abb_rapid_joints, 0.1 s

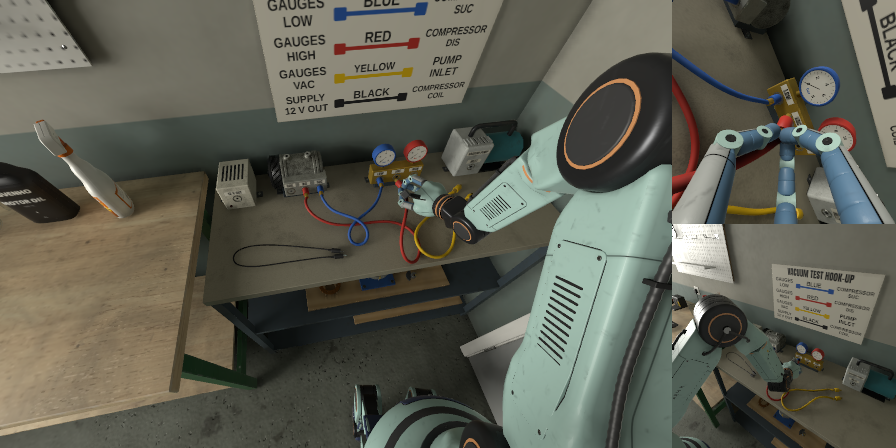R joints 9 31 123 -44 -50 74, 577 41 115, 80 41 -45, 59 -66 46, 2, tips 0 -13 146, 3 1 143, -7 8 145. Torso joints 278. Base. Camera 45 214 667, 58 3 -82, 6 -100 0
MoveAbsJ [8.6,30.5,123.3,-43.8,-49.6,74.3], vmax, fine, tool0;
g_MoveTo 2.3;
Set_thumb [0.0,-13.2,145.8];
Set_index [3.4,1.2,142.6];
Set_middle [-6.6,8.5,144.8];
Set_torso [277.7];
Set_base [0.0,0.0,0.0];

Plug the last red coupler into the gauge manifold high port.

MoveAbsJ [9.6,33.4,121.6,-35.7,-49.9,71.8], vmax, fine, tool0;
g_MoveTo 0.0;
Set_thumb [0.0,-0.2,138.9];
Set_index [-7.6,-3.8,135.6];
Set_middle [6.4,-3.6,134.8];
